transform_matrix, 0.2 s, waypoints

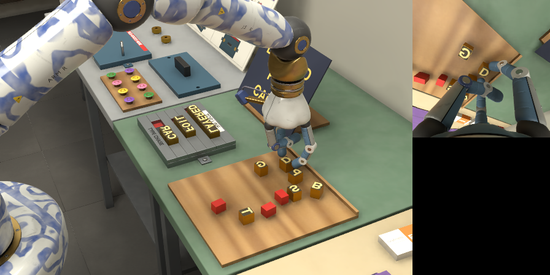R 598 -221 31, 0 1 -100, 95 -30 0, 36, tips 0 29 103, 22 12 146, -21 12 147. Base. Camera -186 -734 689, 62 56 -54, 65 -76 -4
matrix: 0.303 0.953 -0.001 0.598 0.953 -0.303 0.006 -0.221 0.006 -0.002 -1.000 0.031; gripper: 0.036; thumb: 0.000 0.029 0.103; index: 0.022 0.012 0.146; middle: -0.021 0.012 0.147
base: 0.000 0.000 0.000

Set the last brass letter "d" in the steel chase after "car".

matrix: 0.303 0.953 0.000 0.598 0.953 -0.303 0.006 -0.221 0.006 -0.001 -1.000 0.028; thumb: 0.000 0.028 0.102; index: 0.022 0.012 0.147; middle: -0.022 0.012 0.146
